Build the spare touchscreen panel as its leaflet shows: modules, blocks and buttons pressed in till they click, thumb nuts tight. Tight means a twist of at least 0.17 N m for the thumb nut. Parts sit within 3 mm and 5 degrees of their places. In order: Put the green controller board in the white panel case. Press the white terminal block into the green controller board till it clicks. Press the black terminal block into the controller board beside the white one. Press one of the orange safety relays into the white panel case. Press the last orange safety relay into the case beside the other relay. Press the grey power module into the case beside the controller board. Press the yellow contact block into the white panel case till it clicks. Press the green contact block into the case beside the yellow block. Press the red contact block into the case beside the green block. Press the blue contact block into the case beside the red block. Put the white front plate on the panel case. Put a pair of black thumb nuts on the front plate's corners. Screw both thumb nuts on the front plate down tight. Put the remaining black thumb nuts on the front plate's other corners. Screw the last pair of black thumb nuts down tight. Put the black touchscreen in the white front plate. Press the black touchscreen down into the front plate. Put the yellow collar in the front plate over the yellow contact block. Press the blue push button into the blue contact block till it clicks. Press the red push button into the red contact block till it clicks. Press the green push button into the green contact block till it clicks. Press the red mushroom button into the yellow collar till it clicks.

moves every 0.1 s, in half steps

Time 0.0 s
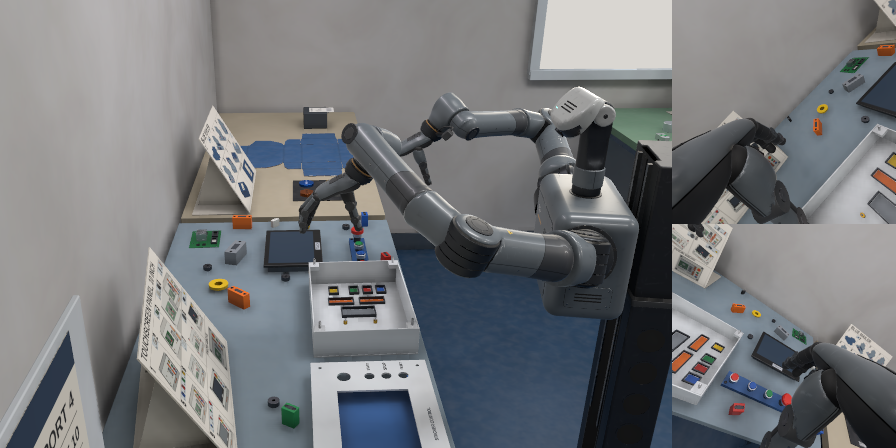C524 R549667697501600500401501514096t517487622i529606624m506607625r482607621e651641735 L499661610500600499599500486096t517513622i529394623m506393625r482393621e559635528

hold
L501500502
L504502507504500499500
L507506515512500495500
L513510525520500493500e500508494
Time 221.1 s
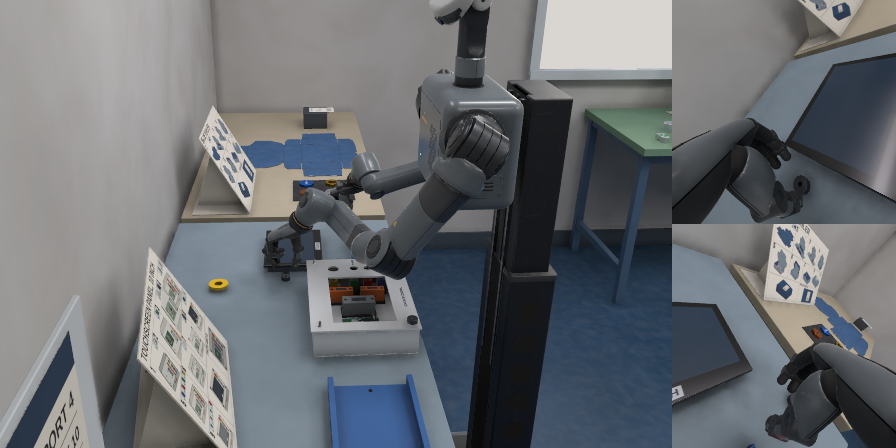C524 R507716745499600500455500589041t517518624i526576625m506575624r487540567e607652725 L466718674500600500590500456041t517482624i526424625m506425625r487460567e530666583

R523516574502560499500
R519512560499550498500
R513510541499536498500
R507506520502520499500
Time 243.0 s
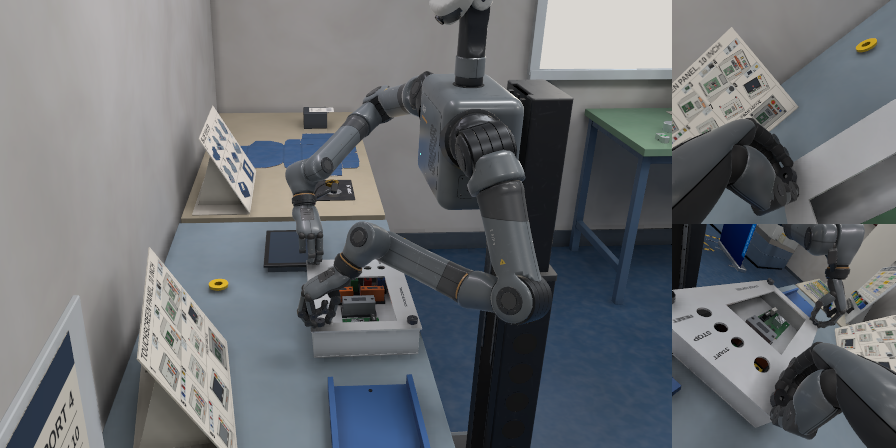C524 R488710664500600501507501400016t516530623i525565625m506561624r487540560e534628749 L492708587501600499600499506017t517471623i525437625m506438624r487460560e588666537

R499500498498594501500 L500500500503594500500e470418389
R500500497496586501500 L500500500503588500500r500499498
R500500494497586503500m500497499r500501499 L498500501503590500500
R500500494498592501500e609600474 L497500503503594500500
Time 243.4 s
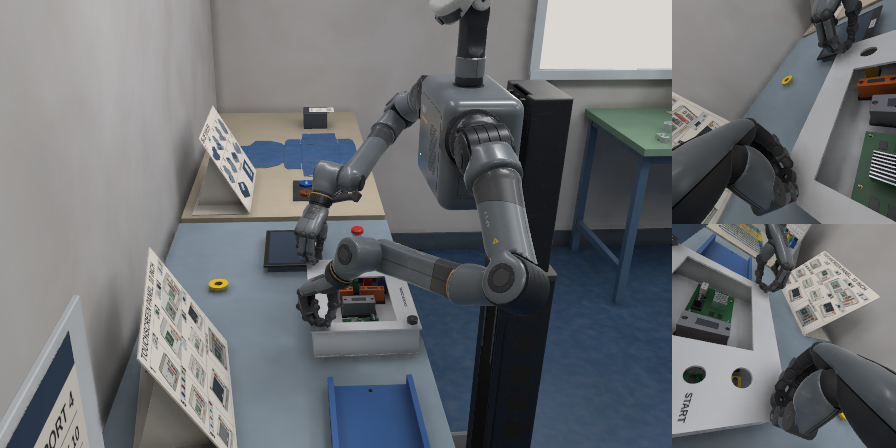C524 R488710664501600501443501418016t516529623i525563624m506560623r487541558e550633752 L492708587500600499580499440017t517471623i525438625m506438624r487459558e578647515

R500498497498596501500 L498500501502594499500r500499499
R499498498500594503500t503513497i500496499r500501499 L497500500502590499500
R499498498500588503500 L496500498503586497500
R499498498500590503500 L496500501503590497500
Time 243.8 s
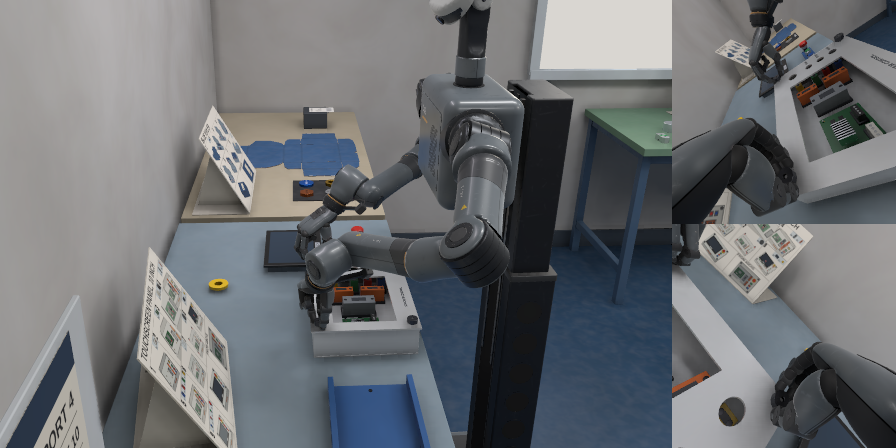C524 R488709664500600499403500474016t516530623i525564624m506561624r487542557e572656739 L492708587500600499525499403017t517471623i525438625m506439624r487458557e557628507

R499500498501598502500e544584387 L497498503503598497500e426504520
R497500497500604500500 L498498504503604497500
R496498498500610500500 L497500505503610497500
R497498500501614502500t502507498i500497499m500498499r500501500e489556356 L498498507502616499500t500492498i500503499m500503499
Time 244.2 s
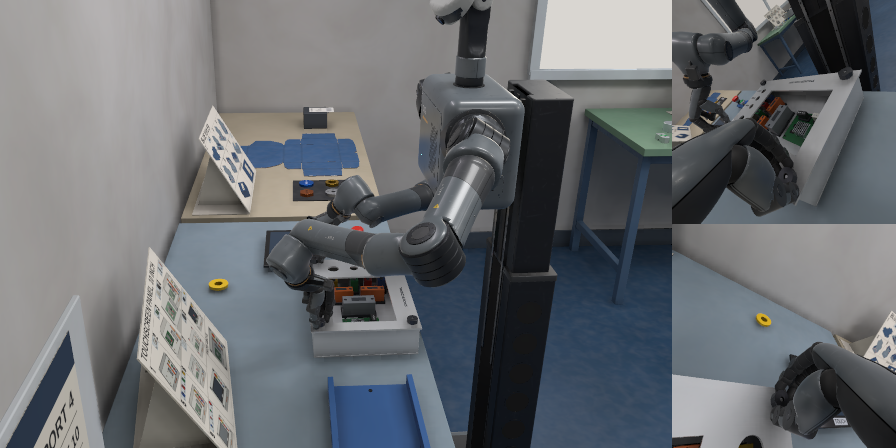C524 R488709664500600499414501552016t516530623i525564625m506561624r487542557e579673712 L492709587499600499448499415017t517471623i525438625m506439624r487458557e541631513

R499498498501616502500t501501500i500499500m500499500r500501500 L500498506502618499500t500499500i500501500m500501500
R499498498500598500500t500499500i500501500m500501500r500499500 L500498506500598497500t500501500i500499500m500499500
R500498497502554499500t500499500i500502500m500502500r500499500 L500498506500554497500t500501500i500498500m500498500
Rt500499500i500503500m500502500 Lt500502500i500498500m500497500
